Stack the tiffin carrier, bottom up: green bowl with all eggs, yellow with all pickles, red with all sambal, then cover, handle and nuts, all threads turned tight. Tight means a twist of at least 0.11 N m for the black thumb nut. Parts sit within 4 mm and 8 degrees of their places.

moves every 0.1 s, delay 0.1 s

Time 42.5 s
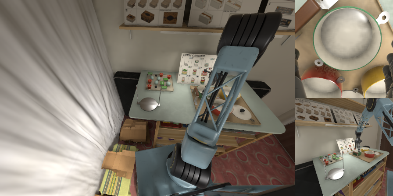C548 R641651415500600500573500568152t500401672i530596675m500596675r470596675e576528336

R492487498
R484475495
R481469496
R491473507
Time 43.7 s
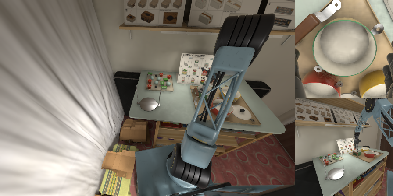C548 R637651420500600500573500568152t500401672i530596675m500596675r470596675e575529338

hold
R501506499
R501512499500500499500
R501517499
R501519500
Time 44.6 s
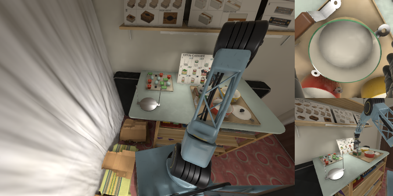C548 R638657420494600495573507568152t500392667i530596675m500596675r470596675e579534343

Rt500517509
Rt500518510
Rt500521510
R497513499t500523511
R497509499t500525512
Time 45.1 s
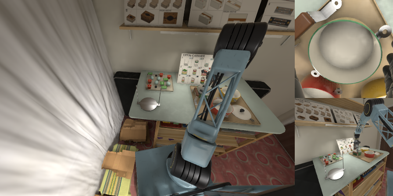C548 R638657421493600494573509568152t500392667i530596675m500596675r470596675e580535344

R497503499t500527513
R499496499t500527512
R500490501t500526511
R501488502t500524510
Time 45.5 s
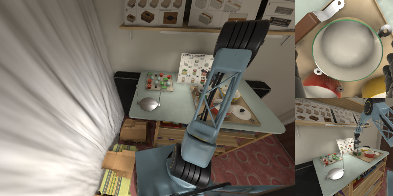C548 R638655420495600495573507568152t500401672i530596675m500596675r470596675e579533342

R500490501
R500494501t500511504
Rt500504502
Rt500498499
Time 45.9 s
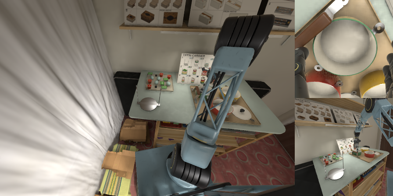C548 R638651420499600499573501568152t500418679i530596675m500596675r470596675e576530339

Rt500494498
Rt500492497
Rt500490496
Rt500490495
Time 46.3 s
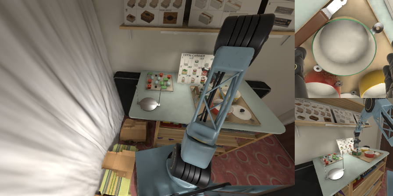C548 R638651420500600500573500568152t500412678i530596675m500596675r470596675e575529338

Rt500491496
hold
Rt500496498
hold
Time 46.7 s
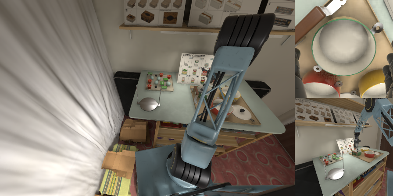C548 R638651420501600500573499568152t500402673i530596675m500596675r470596675e575529338

hold
hold
hold
hold
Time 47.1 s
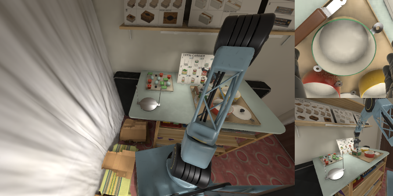C548 R638651420501600500573499568152t500402673i530596675m500596675r470596675e575529338

hold
hold
hold
hold
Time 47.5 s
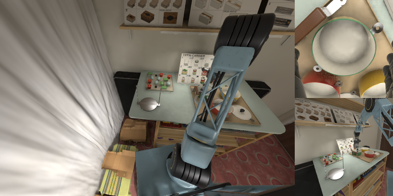C548 R638651420501600500573499568152t500402673i530596675m500596675r470596675e575529338

hold
hold
R500506499
R500512499
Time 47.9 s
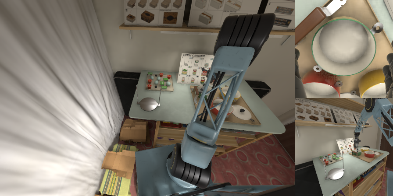C548 R638651420501600500573499568152t500402673i530596675m500596675r470596675e575529338

R499517500
R500520500
R500523500t500504502
R499523499503500498500t500508504
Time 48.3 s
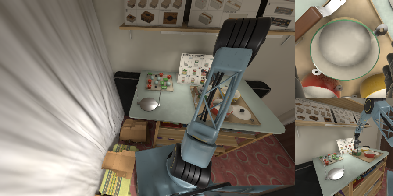C548 R638655420498600498573503568152t500394668i530596675m500596675r470596675e577531341

R497520499504499496500t500512506
Rt500515508
R498515499t500517510
Rt500519511
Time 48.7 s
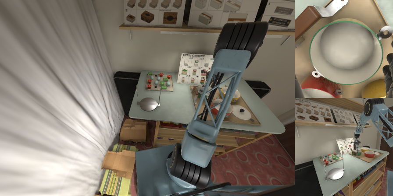C548 R637657420492600494573509568152t500391666i530596675m500596675r470596675e580534343

R499513499507500491500t500521511
R497508499t500523511
R497503499t500524512
R499496501t500524511
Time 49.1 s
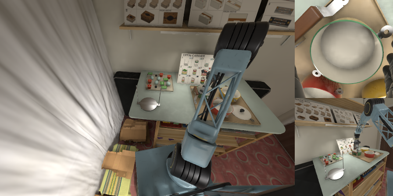C548 R637656420493600495572509568152t500396669i530596675m500596675r470596675e579534343

R500490501t500524511
R501488501t500522509
R501489500
R501493501t500510504
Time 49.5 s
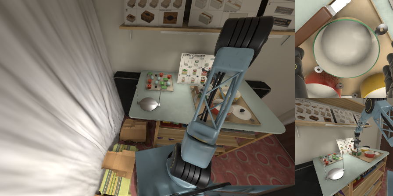C548 R637652420497600498573503569152t500412677i530596675m500596675r470596675e577531340

Rt500503501
Rt500497499
Rt500493497
R500502500t500491496
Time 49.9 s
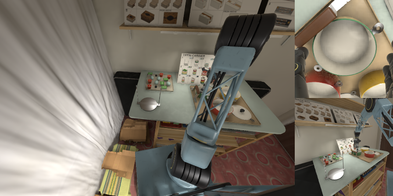C548 R638651420500600500573500568152t500415678i530596675m500596675r470596675e575529338

R500506500t500490495
R500511501501501499500t500490495
R500517501
R500519500500500499500t500495498
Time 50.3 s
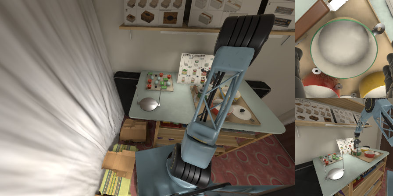C548 R638654420501600501574499568152t500405674i530596675m500596675r470596675e575529338

R500518499t500497499
R500514500
R499508500
hold
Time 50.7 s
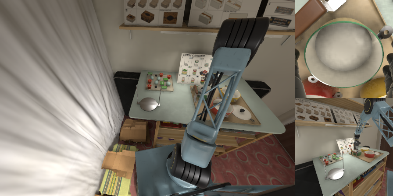C548 R638661420501600501573499568152t500401672i530596675m500596675r470596675e576532341

R500500500
hold
Rt500502501
Rt500505503i500496502m500496502r500496502
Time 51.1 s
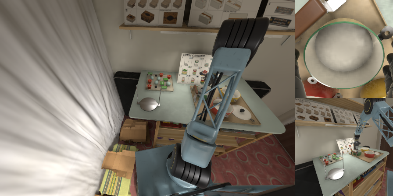C548 R638661420501600501573499568152t500401672i530596675m500596675r470596675e576532341

Rt500509504i500493504m500493504r500493504
Rt500511502i500490503m500490503r500490503
Rt500509501i500490502m500490502r500490502
Rt500503500
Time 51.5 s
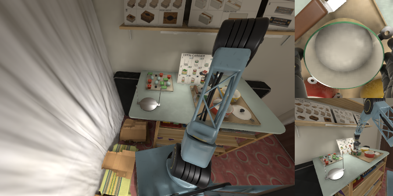C548 R638661420501600501573499568150t500413676i530586678m500586678r470586678e576532341

Rt500494500i500495500m500495500r500495500
Rt500494500i500496500m500501500r500496500
Rt500501500m500501500
Rt500505500r500498500
Rt500505500r500501500
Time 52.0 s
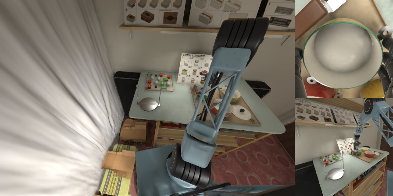C548 R638661420501600501573499568152t500408676i530580678m500585678r470581678e576532341

Rt500502501i500499500m500498500r500498500
Rt500510504i500494501m500493502r500493502
Rt500518506i500490502m500489503r500488503
R500499500t500521506i500490502m500489503r500487503
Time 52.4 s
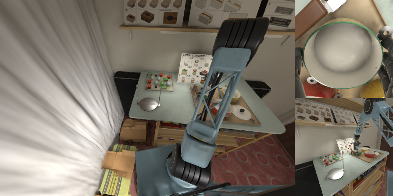C548 R638661420501600501573499568146t500413677i530577679m500583678r470580678e576532341

R500494500t500521504i500492501m500488502r500485502
R501487499i500494501m500487503
R502473495500497500500t500519504r500484503
R503460490500494500500t500518504i500495501r500484503
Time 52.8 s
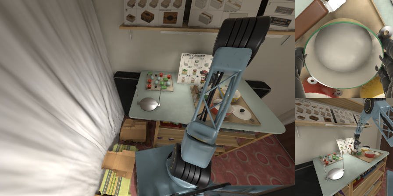C548 R638656419501600501572499569144t500415677i530574679m500582678r470580678e576530338

R500452484500490500500t500516504i500496501m500488503r500485503
R494450480500487500500t500514504i500497501m500489503r500486503
R482453479500485500500t500513503i500498500m500490502r500487502
R471457481500484500500t500512503m500491502
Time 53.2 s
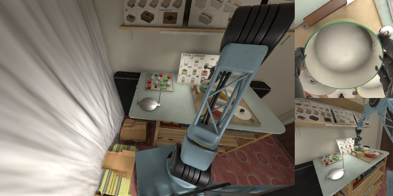C548 R637638413501600502562498579145t500415677i530574679m500582678r470580678e573523329

R460465485499484500500i500498500
R454471489499485500500t500512503i500499500m500492502r500489502
R450476492499486500500t500511503i500500501m500493502
R447478493499486500500t500510503i500501500r500490502
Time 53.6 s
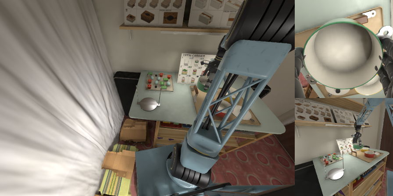C548 R620625407502600502543497590145t500414676i530574679m500582678r470580678e565515314

R446480494499487500500t500509503m500494502
R447482494499487501500r500491502
R446483494499487501500
R446484494499487501500t500509503
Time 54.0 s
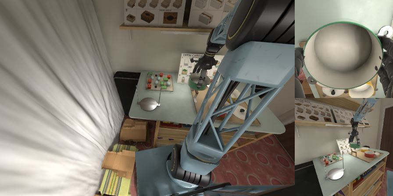C548 R598617404501600502524498597146t500413676i530575679m500582678r470580678e558510303

R446485493499487500500t500510504r500490503
R447485493500486500500m500493502
R446485493500486501500t500511504i500499500r500489503
R446486492499485501500t500513503i500498500m500491502r500488502
